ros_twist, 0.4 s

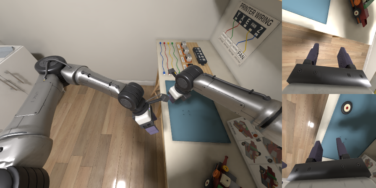R 576 62 148, 16 9 -98, 89 -44 10, 42. L 384 87 150, 2 -58 -82, -79 -51 34, 55. Base. Head 34 54. Camera 221 41 596, 49 33 -81, 55 -83 0

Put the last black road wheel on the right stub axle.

right_twist: {linear: {x: 0.074, y: 0.017, z: -0.001}, angular: {x: -0.07, y: -0.47, z: 1.06}}
right_gripper: {position: 0.055}
left_twist: {linear: {x: 0.000, y: 0.000, z: 0.000}, angular: {x: 0.00, y: 0.00, z: 0.00}}
left_gripper: {position: 0.055}
cmd_vel: {linear: {x: 0.000, y: 0.000}, angular: {z: 0.000}}
head: {pan: 0.00, tilt: 0.00}
